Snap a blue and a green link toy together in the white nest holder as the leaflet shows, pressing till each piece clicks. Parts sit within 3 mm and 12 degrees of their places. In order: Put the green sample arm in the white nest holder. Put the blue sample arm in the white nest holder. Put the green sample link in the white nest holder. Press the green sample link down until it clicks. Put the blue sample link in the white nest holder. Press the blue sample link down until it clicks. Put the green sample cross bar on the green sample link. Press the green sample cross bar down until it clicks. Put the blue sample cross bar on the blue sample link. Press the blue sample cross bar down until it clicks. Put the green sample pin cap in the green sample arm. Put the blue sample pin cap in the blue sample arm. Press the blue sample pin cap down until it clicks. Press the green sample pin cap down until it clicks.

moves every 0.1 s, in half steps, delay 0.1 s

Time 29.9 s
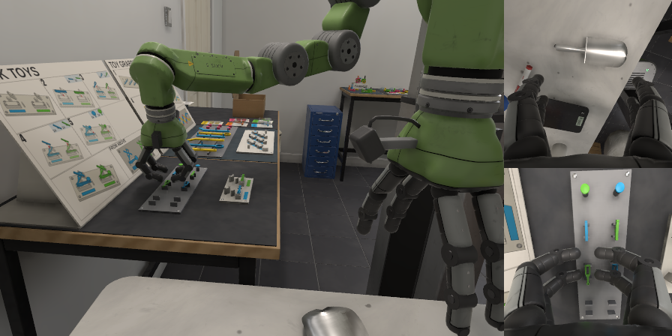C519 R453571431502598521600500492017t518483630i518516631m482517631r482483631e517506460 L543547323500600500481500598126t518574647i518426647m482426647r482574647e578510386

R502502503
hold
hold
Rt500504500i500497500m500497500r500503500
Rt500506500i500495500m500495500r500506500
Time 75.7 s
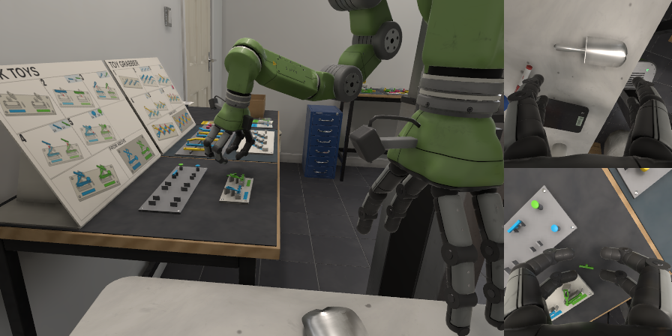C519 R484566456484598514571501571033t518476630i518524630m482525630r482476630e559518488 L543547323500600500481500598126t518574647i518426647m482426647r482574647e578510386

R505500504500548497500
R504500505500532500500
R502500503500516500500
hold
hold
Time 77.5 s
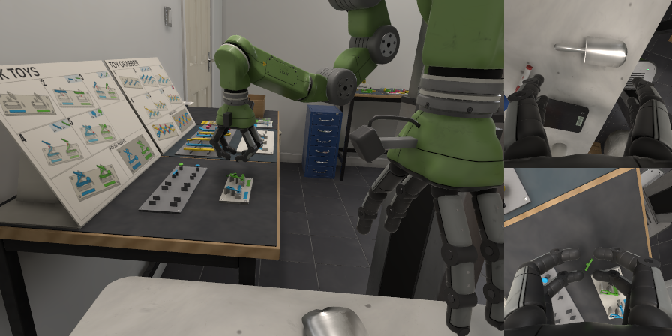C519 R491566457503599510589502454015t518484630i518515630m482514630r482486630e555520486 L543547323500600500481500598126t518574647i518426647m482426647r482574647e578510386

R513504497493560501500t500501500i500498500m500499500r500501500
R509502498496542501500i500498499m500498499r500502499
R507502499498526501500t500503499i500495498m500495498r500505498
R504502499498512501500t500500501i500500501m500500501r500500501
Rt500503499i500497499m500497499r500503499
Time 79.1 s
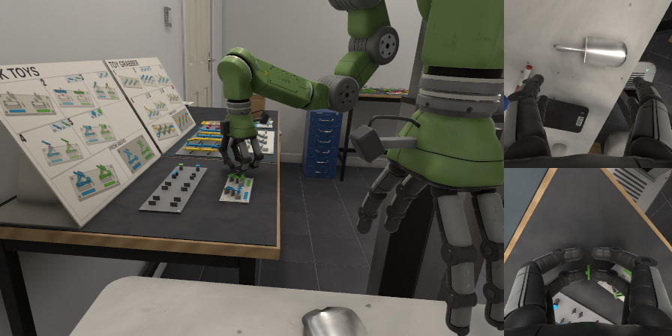C519 R494573455505600504562500421010t518487630i518513631m482513631r482487631e557525487 L543547323500600500481500598126t518574647i518426647m482426647r482574647e578510386

R503514500
R503508500
R501502502
hold
hold
Rt500505500i500495500m500495500r500505500
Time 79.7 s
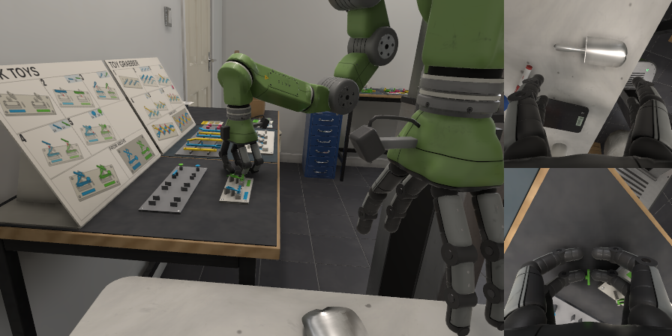C519 R494575455505600504562500421010t518487630i518513631m482513631r482487631e558527488 L543547323500600500481500598126t518574647i518426647m482426647r482574647e578510386

hold
Rt500505500i500495500m500495500r500505500
Rt500504501i500495500m500495500r500505500
Ri500495500m500496500r500505500
Rt500499500i500499499m500499499r500501499
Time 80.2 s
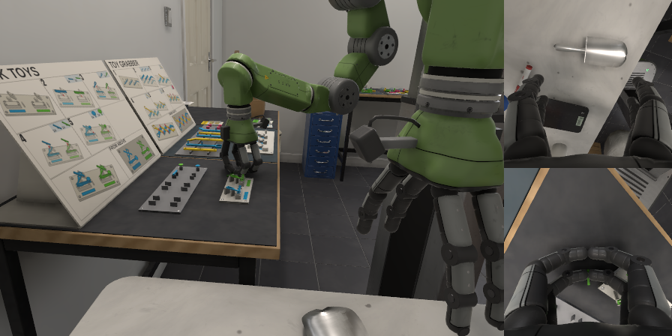C519 R494575455505600504562500421000t518493631i518507631m482507631r482492631e558527488 L543547323500600500481500598126t518574647i518426647m482426647r482574647e578510386

Rt500500498i500497497m500496497r500504497
hold
Rt500503498i500495497m500494496r500506496
Rt500501499i500498498m500496497r500504497
Ri500499499m500496498r500504498
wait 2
R501496502t500501500
R501492502
R501484502
R500476500
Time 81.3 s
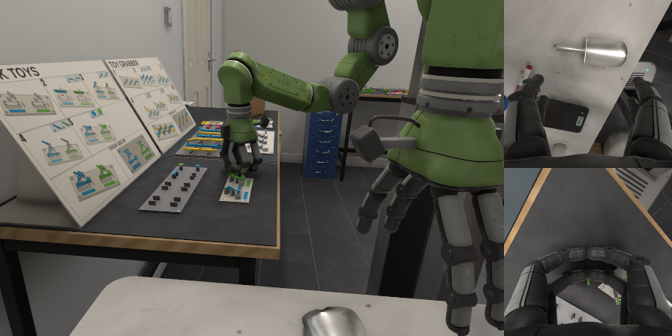C519 R494574455505600504562500421000t518493630i518506629m482507631r482493631e558526488 L543547323500600500481500598126t518574647i518426647m482426647r482574647e578510386

R500470500
R501470502500496500500
R500478503499480498500
R494488505500462500500
R489494506500442500500
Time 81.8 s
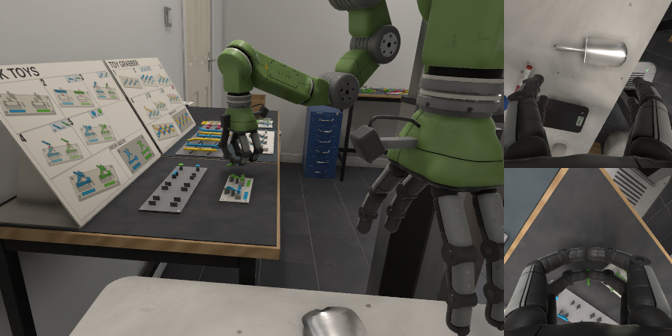C519 R493568456505600504569500427000t518493630i518506629m482507631r482493631e557523487 L543547323500600500480500598126t518574647i518426647m482426647r482574647e578510386

R486496505500428500500
R484496505500422500500
R484498505500422500500
R482498504500422500500
R483498501500420500500
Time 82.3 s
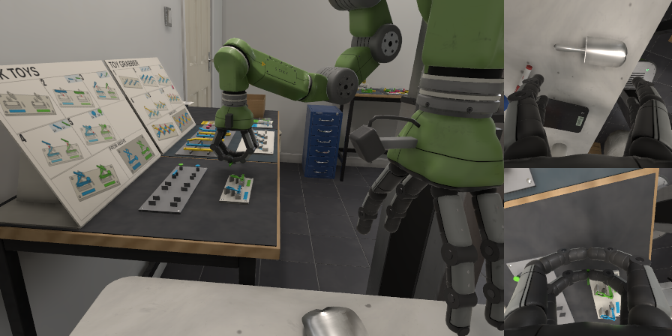C519 R489567457502600506599499483000t518493630i518506629m482507631r482493631e556520487 L543547323500600500481500598126t518574647i518426647m482426647r482574647e578510386

R484500499500420500500
R485502497498420501500
R484502495498422501500
R484502495498422501500
R485502494500422503500
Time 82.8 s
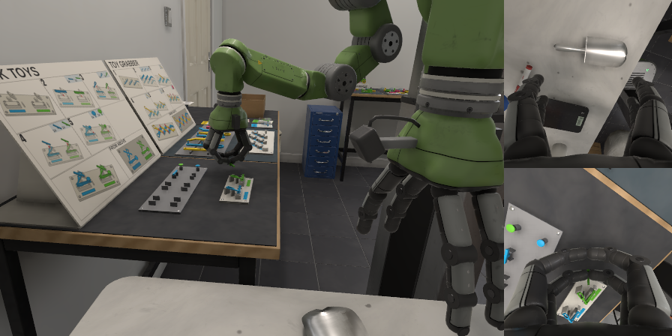C519 R484568456497600506586499551000t518493630i518506629m482507631r482493631e554517486 L543547323500600500481500598126t518574647i518426647m482426647r482574647e578510386

R487504493501422502500
R488504491500420500500
R490506490500422500500e496488498
R493506491498432501500e500490500
R494506492498444501500e500494500
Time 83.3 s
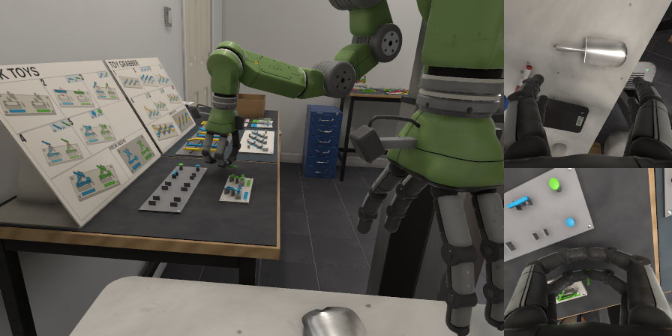C519 R481569453494600503533499594000t518493630i518506629m482507631r482493631e553515485 L543547323500600500480500598126t518574647i518426647m482426647r482574647e578510386

R496506495498460501500
R498504497498474501500
R502512499500488500500
R501520502
R501520502
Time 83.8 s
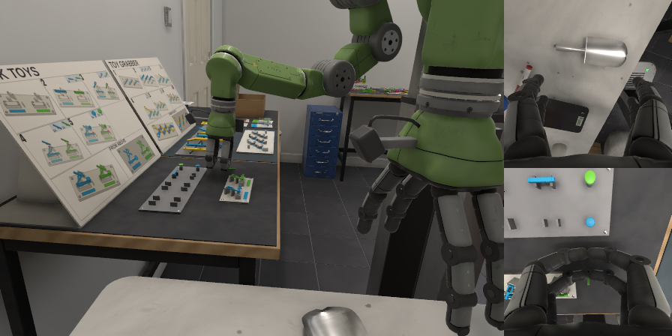C519 R480572452494600501507500600000t518493630i518506629m482507631r482493631e553515485 L543547323500600500480500598126t518574647i518426647m482426647r482574647e578510386

R501516502
R503510500
R501506502
hold
hold
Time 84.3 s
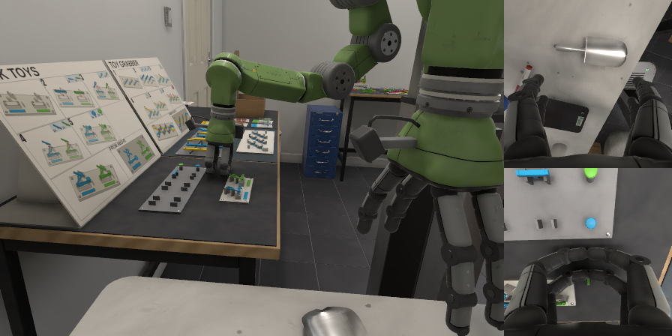C519 R479575452494600501507500600000t518493630i518506629m482507631r482493631e553516485 L543547323500600500480500598126t518574647i518426647m482426647r482574647e578510386

hold
Rt500500499m500497498r500503498
Rt500497500i500503500m500501499r500499499
Rt500494501i500506501m500505500r500495500
Rt500494501i500507501m500507500r500494500
hold
Rr500497500
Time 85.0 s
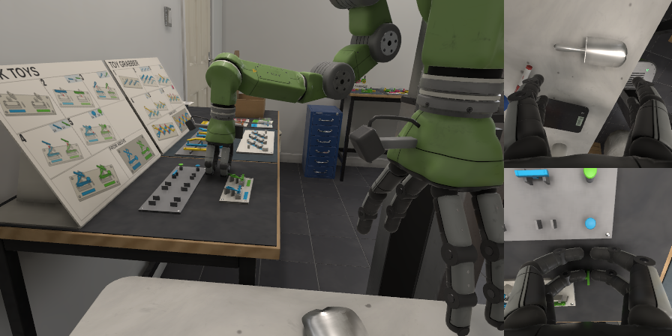C519 R479575452494600501507500600009t518487631i518512630m482512631r482488631e553516485 L543547323500600500481500598126t518574647i518426647m482426647r482574647e578510386

hold
Ri500501500
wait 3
R503488500t500495500i500506500m500505500r500494500
R503476500t500489500i500511500m500511500r500489500
R501462502
R501456502498504501500
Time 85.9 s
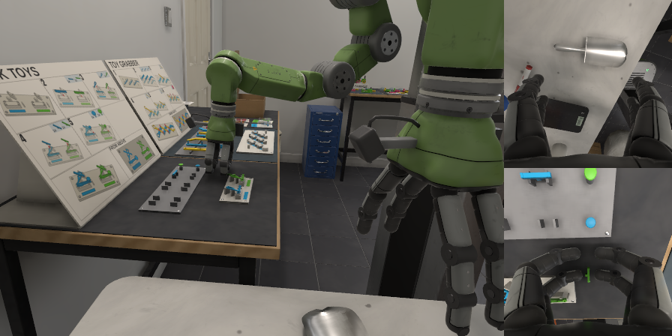C519 R480573452494600501507500600022t518481631i518519631m482518631r482481631e553516485 L543547323500600500481500598126t518574647i518426647m482426647r482574647e578510386

R504466505500522500500
R506484508500546500500
R509492511499572498500
R513496513499590498500
R514498515500598500500
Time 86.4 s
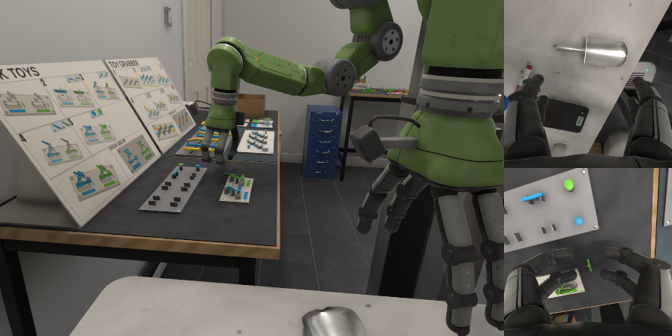C519 R481567453494600502536501593034t518475631i518525631m482525631r482475631e553514485 L543547323500600500480500598126t518574647i518426647m482426647r482574647e578510386

R517498512500598500500
R519500508499598498500
R519500508499596498500
R516502505499584498500
R515502503500568500500
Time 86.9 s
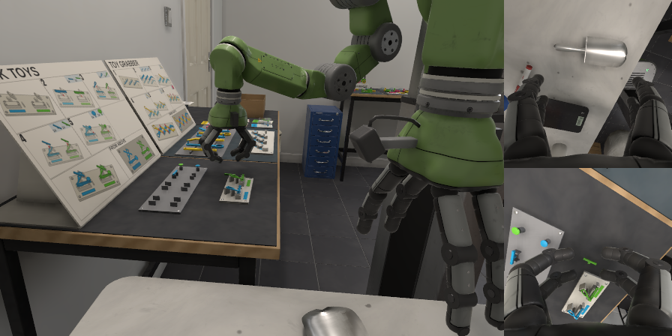C519 R485566456498600505594501533034t518475631i518525631m482525631r482475631e554518486 L543547323500600500480500598126t518574647i518426647m482426647r482574647e578510386

R511502501502548499500
R508502501502532499500
R506502501499516498500
hold
R501498502
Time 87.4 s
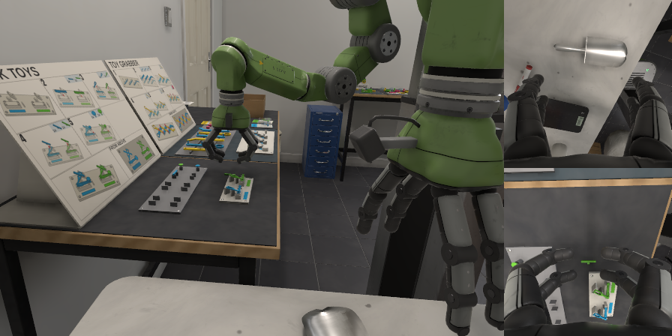C519 R487567456501600505600500493034t518475631i518525631m482525631r482475631e555519486 L543547323500600500480500598126t518574647i518426647m482426647r482574647e578510386

R501498502
hold
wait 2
R501514502
R501526502
R501528502
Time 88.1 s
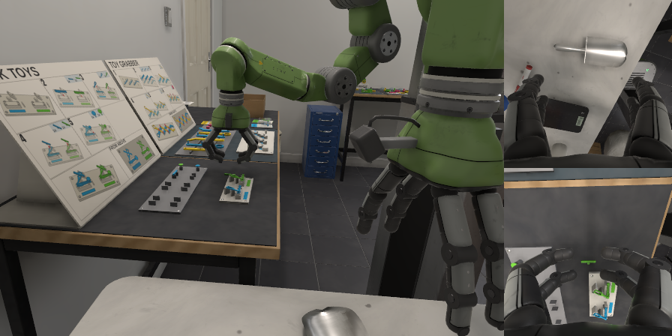C519 R487568456501600505600500493034t518475631i518525631m482525631r482475631e555520486 L543547323500600500480500598126t518574647i518426647m482426647r482574647e578510386

R501522502
R503520500
R501516502
R501512502
R501508502
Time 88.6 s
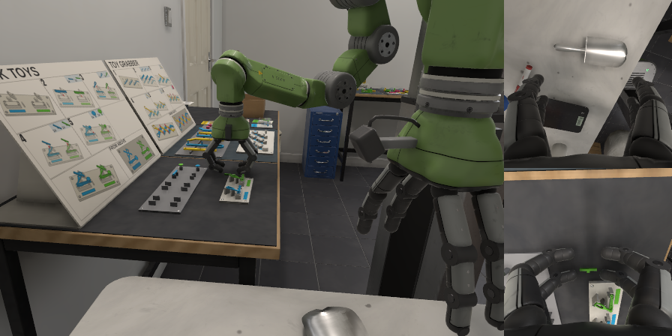C519 R487574456501600505600499493034t518475631i518525631m482525631r482475631e555523486 L543547323500600500480500598126t518574647i518426647m482426647r482574647e578510386

hold
hold
hold
Rt500507500i500495500m500495500r500505500
hold
R501500502i500495500m500495500r500505500
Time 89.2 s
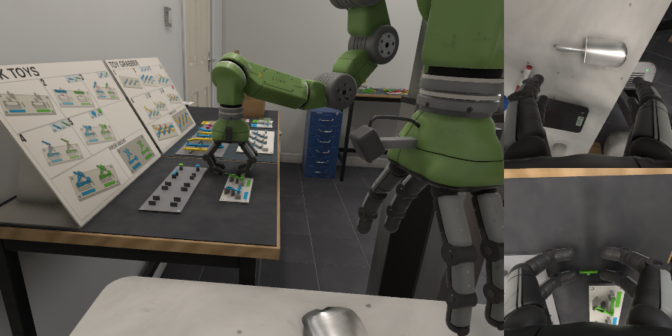C519 R487575456501600505600500493032t518476631i518524631m482524631r482476631e555523486 L543547323500600500480500598126t518574647i518426647m482426647r482574647e578510386

Rt500502500i500496500m500496500r500504500
Rt500501500m500497500
Rt500498499i500498499m500498499r500502499
Rt500499498i500496497m500495497r500505497
Ri500496498
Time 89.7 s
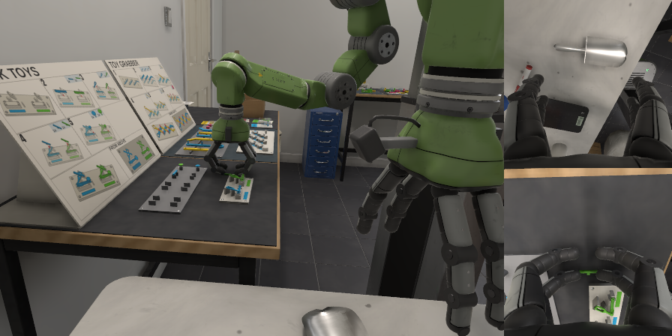C519 R487575456501600505600500493021t518481630i518518630m482519631r482481631e555523486 L543547323500600500480500598126t518574647i518426647m482426647r482574647e578510386

Rt500501499m500494497r500505497
Ri500498499r500506497
Rt500502500i500498499m500493497r500507497
Ri500497499m500492497r500508497
Rt500502499i500497499m500491496r500509496
R501496502t500502499i500497499m500490496r500510496
R501492502t500500502i500506503m500498500r500502500
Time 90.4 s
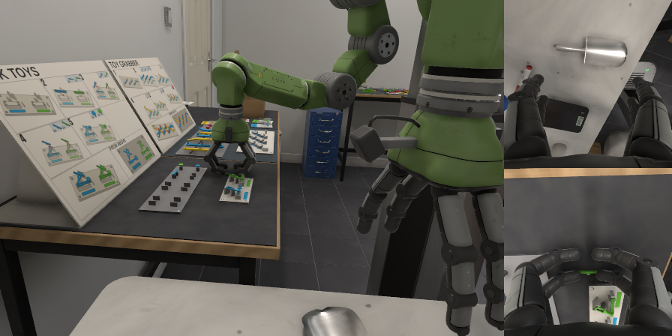C519 R487575456501600505600500493013t518483629i518512627m482519630r482481630e555523486 L543547323500600500481500598126t518574647i518426647m482426647r482574647e578510386

R501486502
R501478502t500499502m500497500r500502500
R501472502i500502501
R503470500r500503500
R503478500m500497499
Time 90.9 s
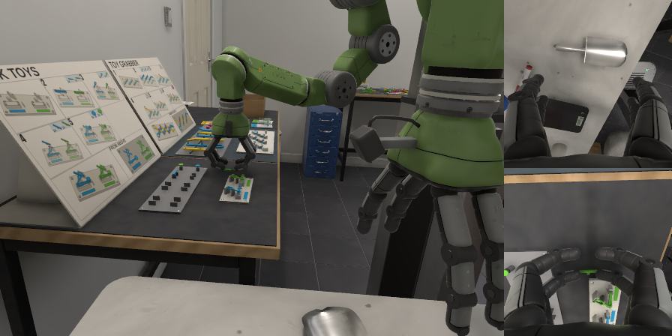C519 R487571456501600505600500493019t518483631i518517630m482519631r482481631e555522486 L543547323500600500480500598126t518574647i518426647m482426647r482574647e578510386

R501488502
Rm500496499r500504498
R501500502
Rm500496498
hold
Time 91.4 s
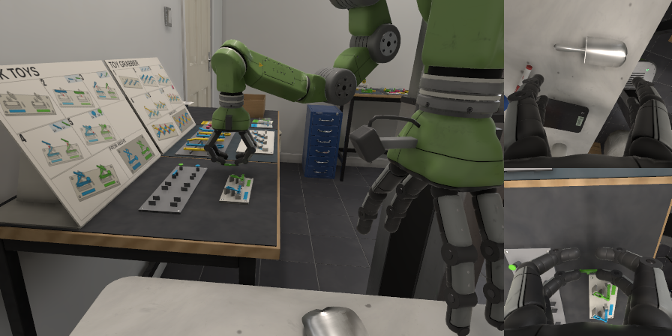C519 R487568456501600505600500493019t518483631i518517630m482519632r482481632e555520486 L543547323500600500480500598126t518574647i518426647m482426647r482574647e578510386

Rm500495497r500504497
R496496495505492506500r500505497
R486490485515478513500
R476486473524464522500m500495497
R469486463532450528500m500494497r500506497
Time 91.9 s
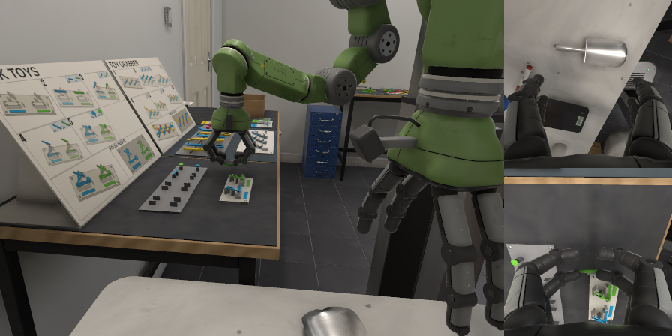C519 R486568455496599510600504500019t518483631i518517630m482519631r482481631e554520485 L543547323500600500480500598126t518574647i518426647m482426647r482574647e578510386

R464488457536442533500e499496483 Le500502500
R463488455538440536500
R464488454538440536500r500507497
R466490453540440535500
R466492453538438536500m500493497
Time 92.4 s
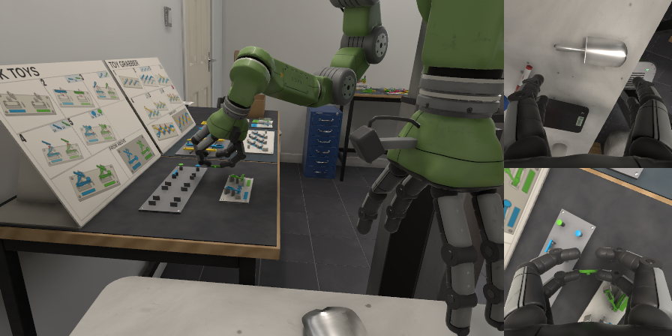C519 R475565445460587529584521550019t518483631i518517630m482519631r482481631e554520481 L543547323500600500481500598126t518574647i518426647m482426647r482574647e578510386

R469496453538438536500r500508496
R469498453538438536500
R469500453538438536500
R472502458534444534500m500492496
R479504466529450528500r500509496
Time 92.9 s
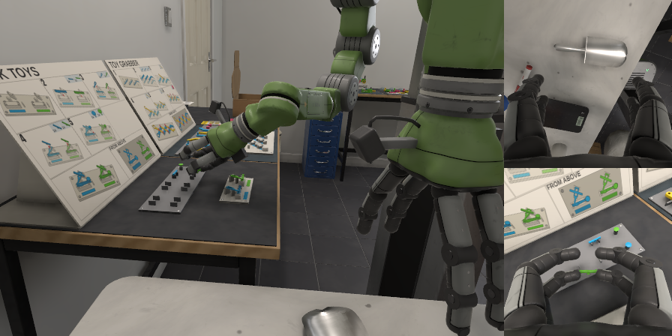C519 R465563432422559523538514591019t518483631i518517630m482519631r482481631e557524481 L543547323500600500481500598126t518574647i518426647m482426647r482574647e578510386

R485504474522462521500
R491506485515474516500
R494508492509484511500m500491496
R499512498r500510495
R501514502m500491495
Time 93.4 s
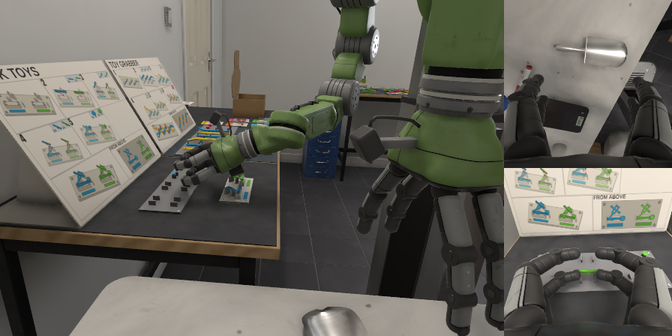C519 R461564425409541507508500600019t518483631i518517630m482519631r482481631e559527484 L543547323500600500480500598126t518574647i518426647m482426647r482574647e578510386

R501512502
R500510503m500490495
R500508503r500511495
hold
hold
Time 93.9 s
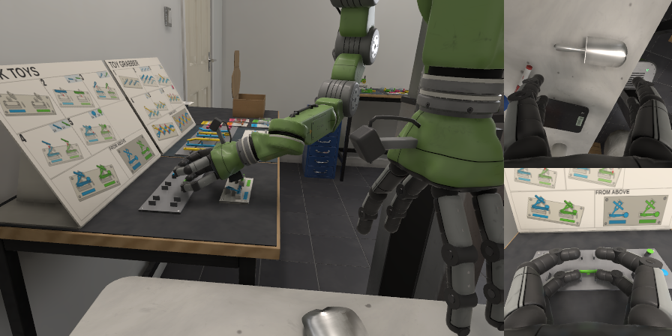C519 R460567425409540507507500600019t518483631i518517630m482519631r482481631e559528484 L543547323500600500480500598126t518574647i518426647m482426647r482574647e578510386

Rm500489495
Rr500512494
Rm500489494
Rt500494500i500506500m500495495r500506495
Rt500491500i500509500m500499495r500502495
Rm500500496r500501496
Rm500501497r500499497
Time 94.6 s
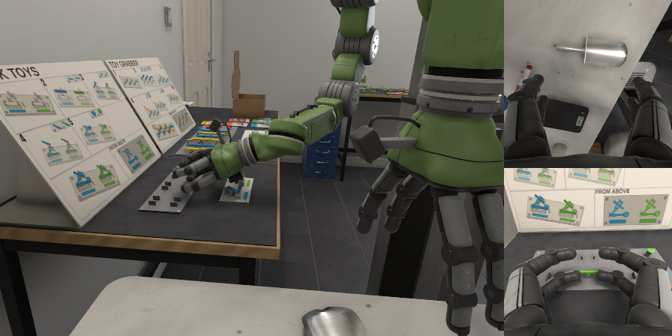C519 R460567425409540507507500600031t518476631i518523630m482520628r482481628e559528484 L543547323500600500480500598126t518574647i518426647m482426647r482574647e578510386

Rm500502499r500498499
Rm500503500r500497500
Rm500504503r500495503
Rm500504503r500495503
Rm500503503r500496503
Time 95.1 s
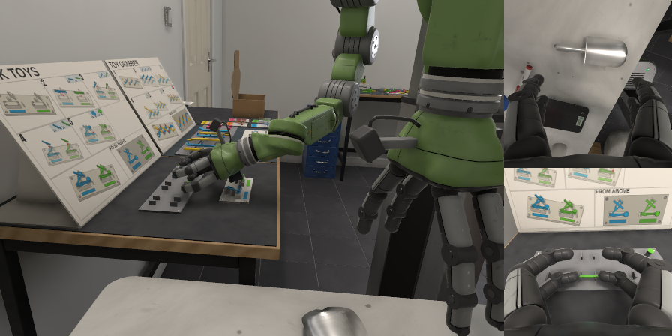C519 R460567425409540507507500600037t518474631i518526630m482523628r482477628e559528484 L543547323500600500481500598126t518574647i518426647m482426647r482574647e578510386

hold
hold
R502494503
R502488503
R501482502
R501482502
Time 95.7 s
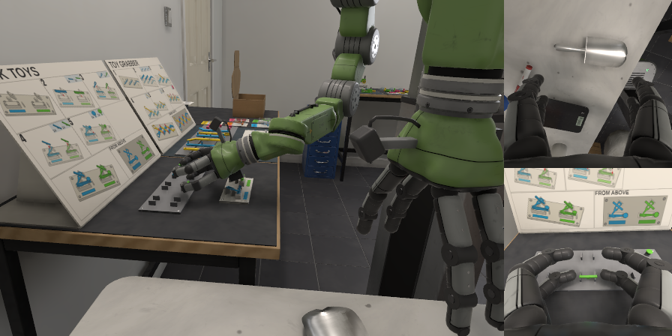C519 R461566425409540507507500600037t518474631i518526630m482526631r482474631e559528485 L543547323500600500481500598126t518574647i518426647m482426647r482574647e578510386

R501486502
hold
hold
hold
R498498501498500481500t500501500i500499500
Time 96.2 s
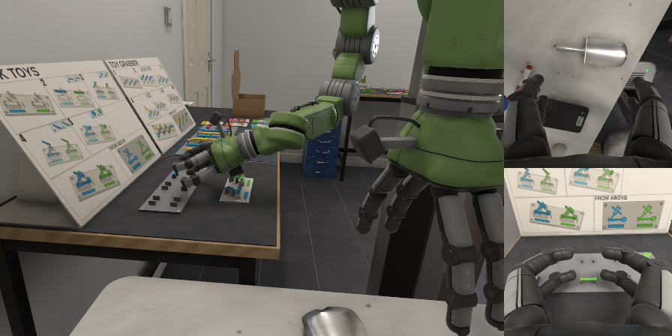C519 R461563425409540507507500600037t518474631i518526630m482526631r482474631e559527485 L543547323500600500481500598126t518574647i518426647m482426647r482574647e578510386

R494496502498500461500
R491492502496502442500
R491496505496500432500
R491496502495500425500
R491498502495500425500
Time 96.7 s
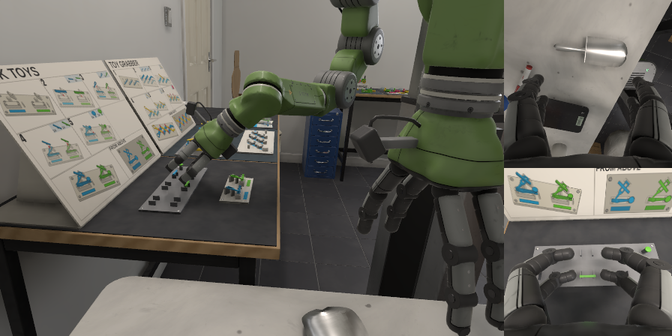C519 R459564425433574505508500600035t518475631i518525630m482526631r482474631e554522480 L543547323500600500481500598126t518574647i518426647m482426647r482574647e578510386

R493498501496500432500
R496500501495500445500
R498500501496500460500
R500498503498500474500
R502498503499500486500
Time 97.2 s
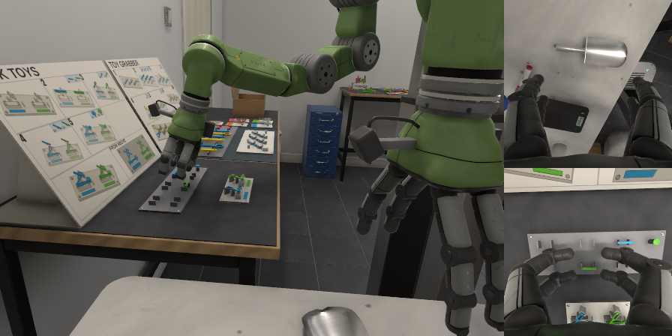C519 R459565425476597502507500600035t518475631i518525630m482526631r482474631e537511470 L542547323500600500481500598126t518574647i518426647m482426647r482574647e578510386

R502498503
hold
hold
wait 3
R504512502
R507526499
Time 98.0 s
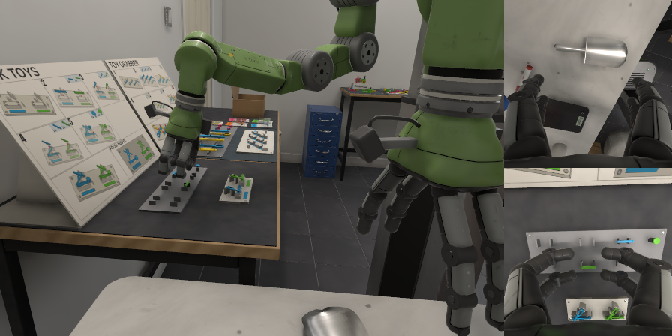C519 R459565425480598502507500600035t518475631i518525630m482526631r482474631e534510469 L543547323500600500480500598126t518574647i518426647m482426647r482574647e578510386

R506528501
R503520500
R501512502
R501508502
hold
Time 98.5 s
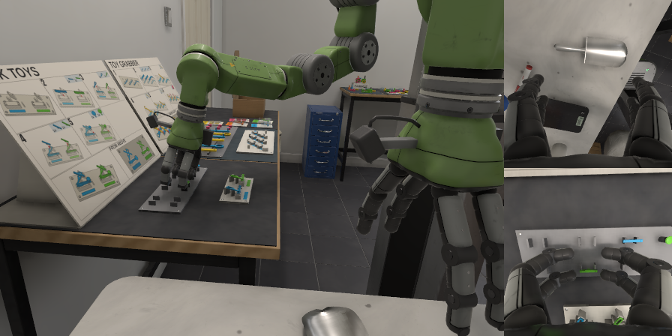C519 R460571425480598502507500600035t518475631i518525630m482526631r482474631e535512469 L543547323500600500481500598126t518574647i518426647m482426647r482574647e578510386

hold
hold
Rt500505500i500495500m500495500r500505500
hold
Ri500495500m500495500r500505500
Rt500502500i500496500m500496500r500505500
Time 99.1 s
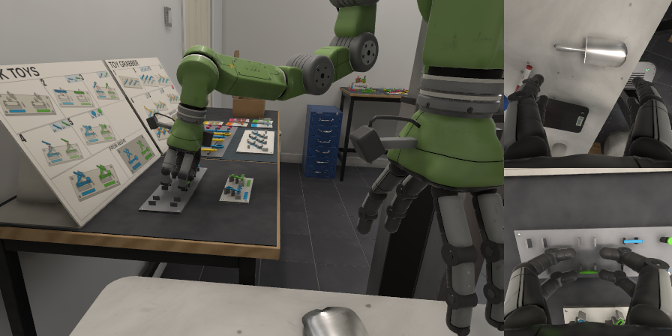C519 R460571425480598502507500600028t518478631i518522630m482522631r482477631e535512469 L543547323500600500481500598126t518574647i518426647m482426647r482574647e578510386

Rt500502500m500497500
Rt500502500r500502500
Rt500499499i500498499m500497499r500503499
Rt500500499i500496498m500495498r500505498
Rt500500499
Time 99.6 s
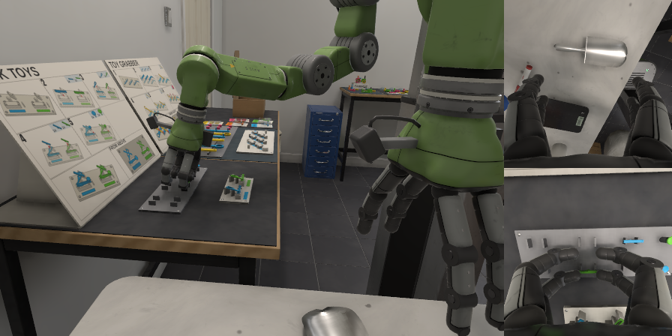C519 R460571425480598502507500600021t518480630i518518630m482519631r482481631e535512469 L543547323500600500480500598126t518574647i518426647m482426647r482574647e578510386

Rt500501499m500494497r500505497
Rt500501499i500498499r500506497
Rt500502499i500497499m500493497r500507497
Rm500492496r500508496
R501496502t500500502i500504503m500499500r500501500
R501492502i500505503
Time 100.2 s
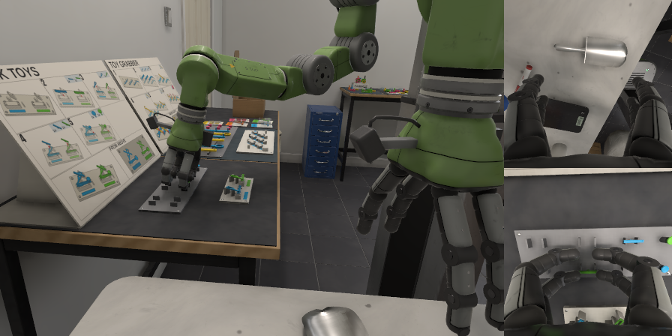C519 R460571425480598502507500600014t518482629i518513628m482519630r482481630e535512469 L543547323500600500481500598126t518574647i518426647m482426647r482574647e578510386

R501484502m500498500
R501478502r500502500
R515472509497508502500
R538474523492524503500
R568478538488542504500
